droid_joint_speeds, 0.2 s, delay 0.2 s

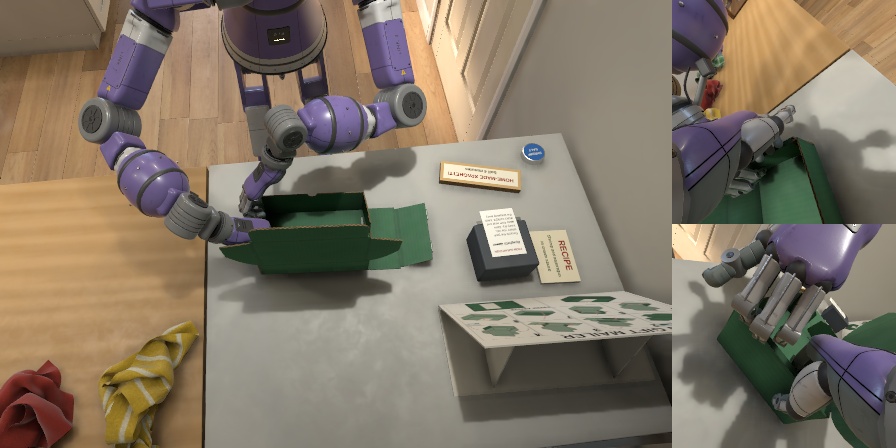R joints 66 42 -50 90 86 -67 -70, 498 -134 39, 17 3 -98, -9 100 1, 5, tips 17 39 123, 20 60 125, 5 56 125, -13 58 121. L joints 69 12 -64 108 41 -89 -13, 408 -81 83, 20 26 -94, -12 96 24, 0, tips 64 -96 80, 23 -80 105, 4 -84 110, -13 -79 106. Torso joints 445. Base. Camera 963 -50 1030, -45 9 -89, 21 98 -1

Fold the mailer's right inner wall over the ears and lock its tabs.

[0.00, -0.01, 0.00, -0.02, 0.00, 0.00, -0.01, 1.00, 0.000, 0.000, 0.000, 0.000, 0.000, 0.000, -0.001, -0.003, -0.008, 0.000, 0.000, 0.000, -0.06, 0.03, -0.03, -0.08, -0.04, 0.12, -0.06, 1.00, 0.000, 0.000, 0.000, 0.000, 0.000, 0.000, 0.004, -0.006, 0.005, 0.000, 0.000, 0.000, -0.001, 0.000, 0.000, 0.00]
